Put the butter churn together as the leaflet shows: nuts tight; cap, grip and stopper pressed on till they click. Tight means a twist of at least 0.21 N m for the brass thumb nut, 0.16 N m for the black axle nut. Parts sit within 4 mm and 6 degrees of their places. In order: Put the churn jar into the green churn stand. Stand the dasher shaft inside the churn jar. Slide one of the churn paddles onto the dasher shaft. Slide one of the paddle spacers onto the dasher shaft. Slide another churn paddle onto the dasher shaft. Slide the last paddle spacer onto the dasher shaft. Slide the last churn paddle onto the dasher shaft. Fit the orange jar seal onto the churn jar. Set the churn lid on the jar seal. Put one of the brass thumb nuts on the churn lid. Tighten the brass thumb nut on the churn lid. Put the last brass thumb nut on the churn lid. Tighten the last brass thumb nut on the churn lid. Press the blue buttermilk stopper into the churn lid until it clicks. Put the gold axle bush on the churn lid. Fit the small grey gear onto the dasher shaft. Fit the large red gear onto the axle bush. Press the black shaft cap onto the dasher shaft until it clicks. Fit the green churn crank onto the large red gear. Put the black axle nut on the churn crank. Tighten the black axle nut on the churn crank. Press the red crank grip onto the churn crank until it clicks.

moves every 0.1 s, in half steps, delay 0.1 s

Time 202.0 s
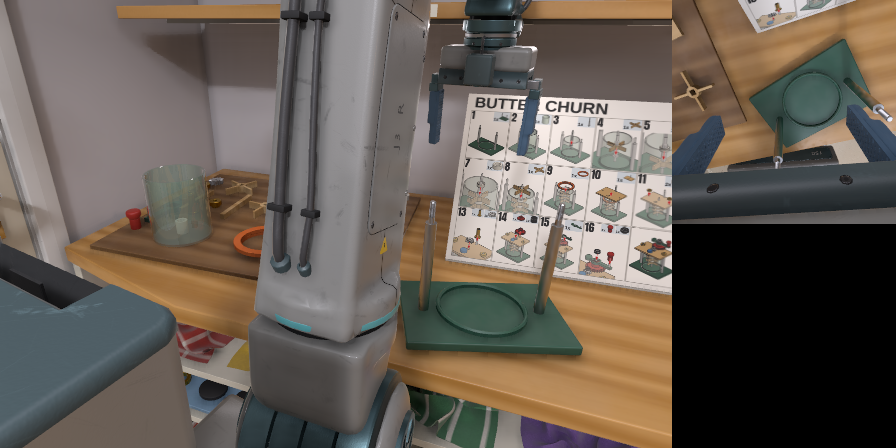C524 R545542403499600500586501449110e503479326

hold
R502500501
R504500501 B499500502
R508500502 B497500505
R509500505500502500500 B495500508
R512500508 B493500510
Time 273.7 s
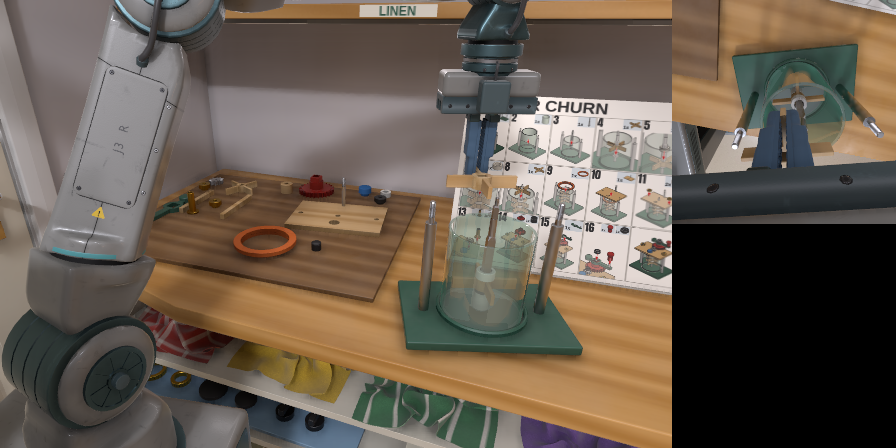C524 R543549392500600500600500494004e458496372

R517504493
R532510485501498498500
R532520487
R515526494
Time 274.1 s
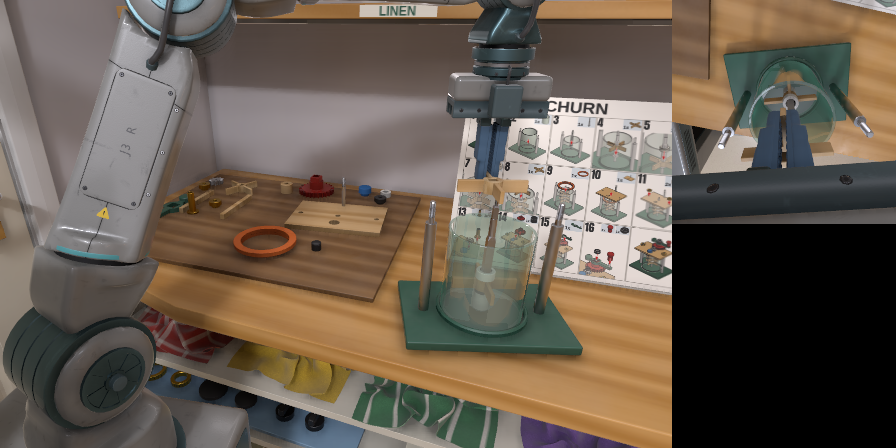C524 R548552390500600500600500495004e461497374

R503534499
R500540500
R500542500
R499544502
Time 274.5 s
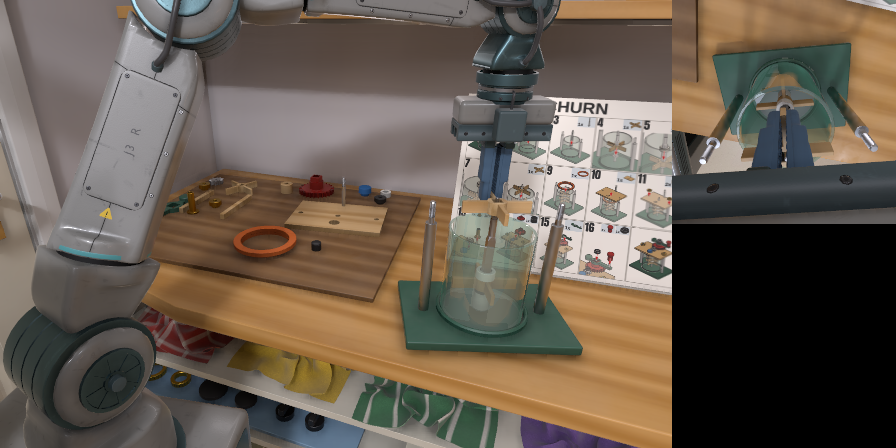C524 R548560390501600500600499495004e461497374

R499542502
R500536500
R500528500
R500524500
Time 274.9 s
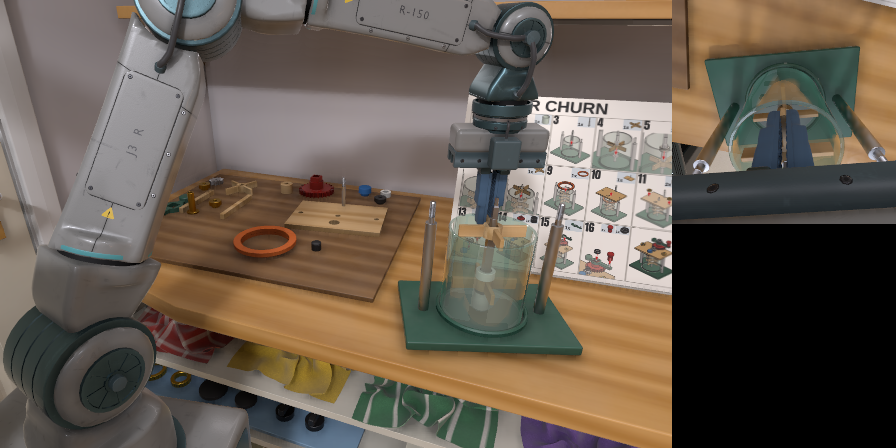C524 R548567390501600500600499495004e462498375

R500514500
hold
hold
hold
R500516500e501506509
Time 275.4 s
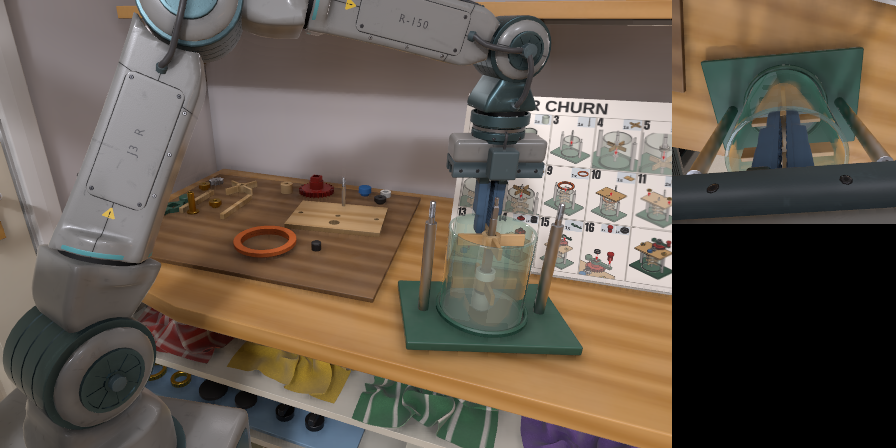C524 R548568390501600500600499495004e462498375

R500530500e503506511
R500538500e505506510
R500534500
R500528500
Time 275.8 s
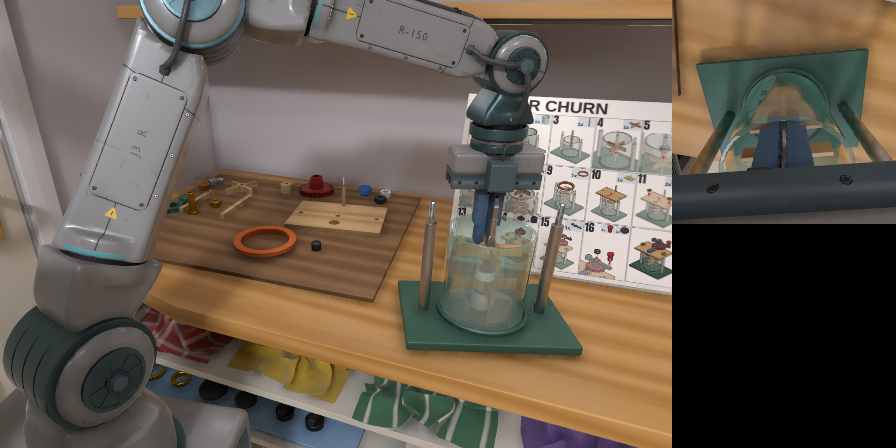C524 R548574390501600500600499495004e463499377

R500520500
hold
hold
R500500500
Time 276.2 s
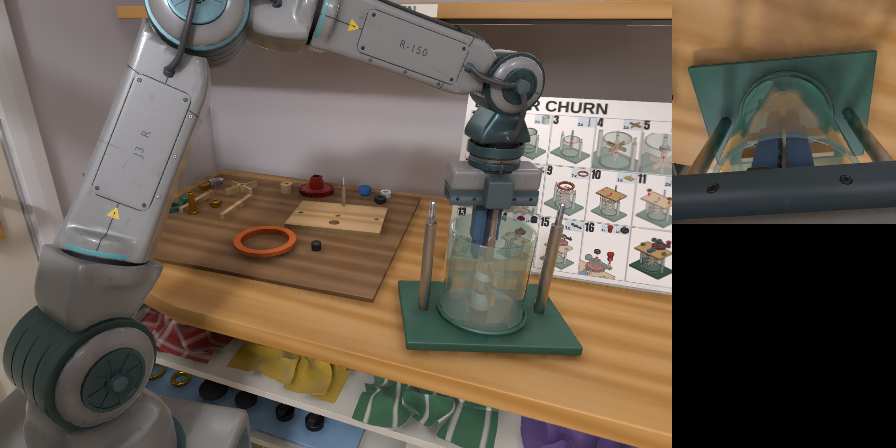C524 R548578390501600500600499495004e463499378

hold
R500500500500500500514
R500500500500500500506
hold
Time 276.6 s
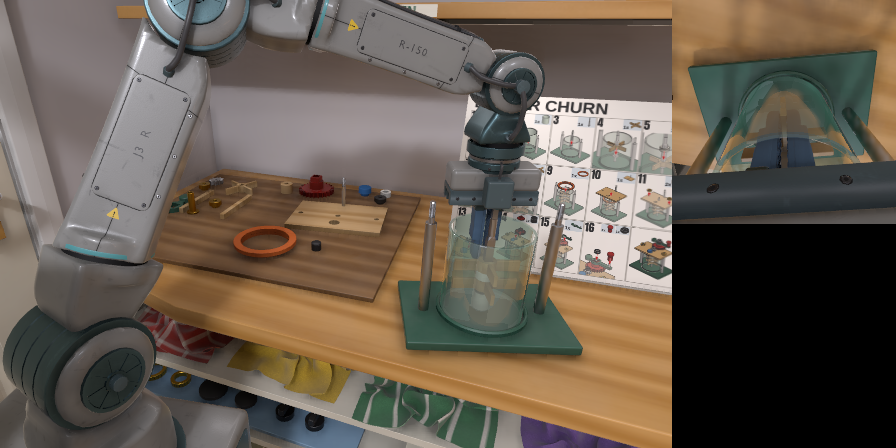C524 R548578390501600500600499495010e463499378

hold
R500496500
R500472500
R500444500
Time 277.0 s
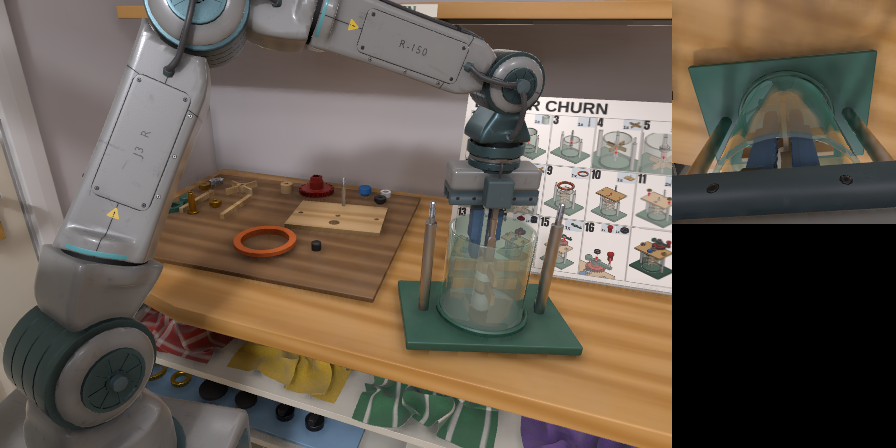C524 R548574390501600500600499495010e463499377

R500422500
R499414502500498500527
R494414504497488501500
R482422509497478501500
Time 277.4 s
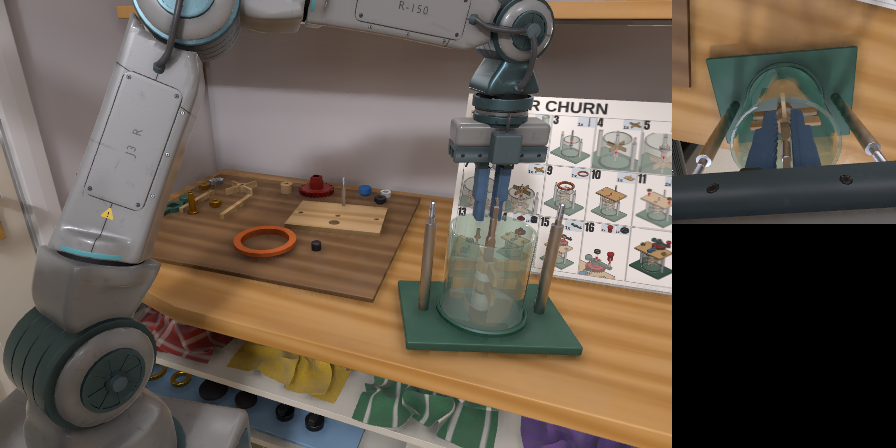C524 R548557391501600499600499501037e461497374

R463440524496468501500
R446460537494462500500
R434486546494460500500
R432510547494460500500
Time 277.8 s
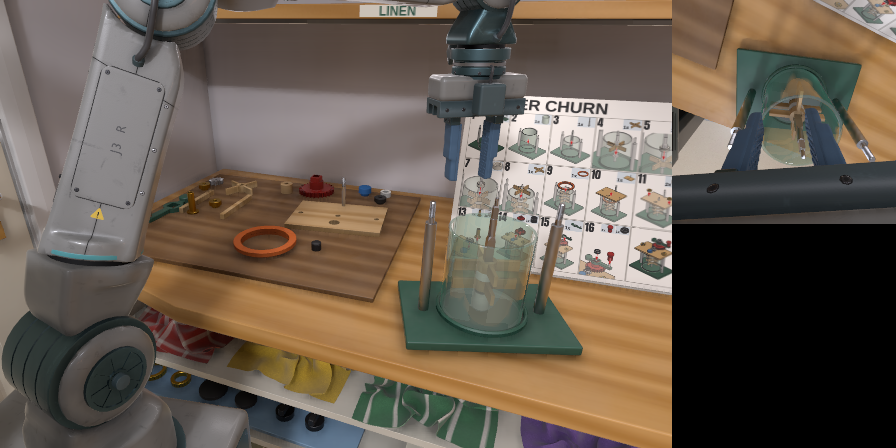C524 R538550397501600496597500523037e454494371

R438530547494460498500
R445544547495460496500
R457558549495460496500
R465564548497462497500
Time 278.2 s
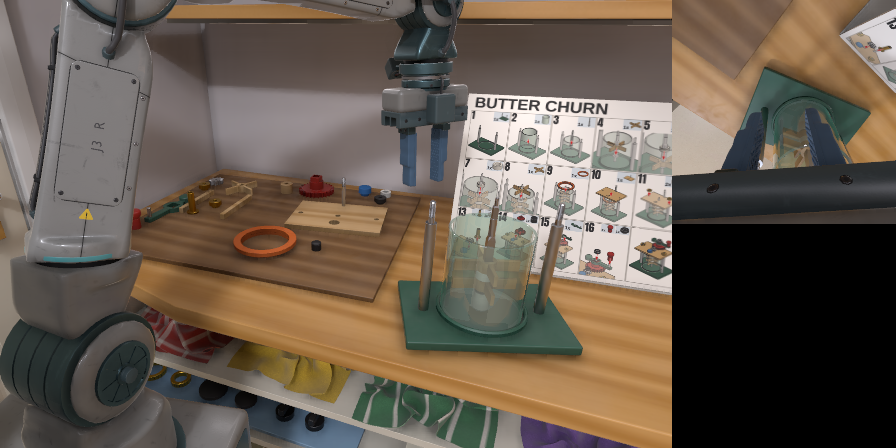C524 R526558407505600493587499550037e447492368

R479568552497462495500
R488566555498460493500e494508530
R497562562498460493500
R501558568498460493500
